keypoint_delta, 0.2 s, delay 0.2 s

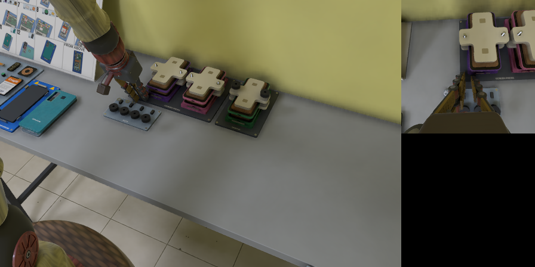R -194 716 827, 16 93 34, 90 0 -43, 15. Base. Camera 744, -2 73 68, 100 2 0

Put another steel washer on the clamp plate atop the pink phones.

R498500496504500498496500502
